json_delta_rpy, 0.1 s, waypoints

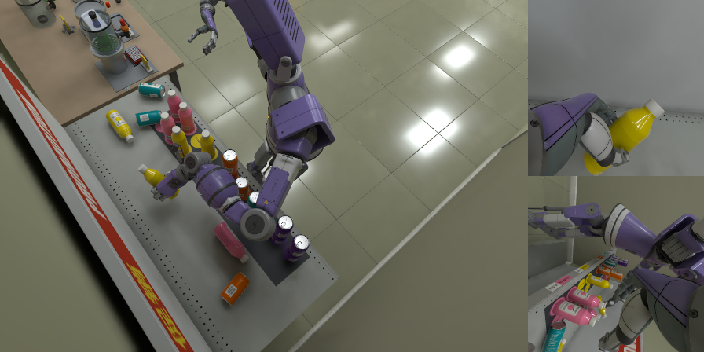R 253 -395 220, 75 56 -36, -60 80 0, 77, tips 15 1 124, 21 93 126, 4 93 126, -12 94 121. L 486 152 118, 34 -47 -82, -71 -69 10, 47, tips 15 -15 124, 21 -77 125, 4 -77 125, -12 -76 121. Base. Camera 303 682 1214, -16 -40 -90, -97 23 7

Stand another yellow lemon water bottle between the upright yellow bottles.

{"right": {"position": {"x": -0.4, "y": -0.2, "z": -0.7}, "rotation": {"roll": -0.3, "pitch": 0.2, "yaw": -0.1}, "grip": 0.82, "thumb": {"thumb_x": -0.3, "thumb_y": -0.3, "thumb_z": -0.1}, "index": {"index_x": 0.0, "index_y": 0.6, "index_z": -0.1}, "middle": {"middle_x": 0.0, "middle_y": 0.5, "middle_z": 0.0}, "ring": {"ring_x": 0.1, "ring_y": 0.4, "ring_z": 0.4}}, "left": {"position": {"x": -15.5, "y": -11.6, "z": 0.9}, "rotation": {"roll": -5.9, "pitch": -7.0, "yaw": -9.4}, "grip": 0.35, "thumb": {"thumb_x": 1.6, "thumb_y": -29.0, "thumb_z": -6.4}, "index": {"index_x": -0.8, "index_y": 16.7, "index_z": -3.0}, "middle": {"middle_x": 0.3, "middle_y": 9.5, "middle_z": -2.3}, "ring": {"ring_x": 0.5, "ring_y": 4.0, "ring_z": -0.6}}, "base": {"forward": 0.2, "left": -0.7, "turn_left": -0.1}}
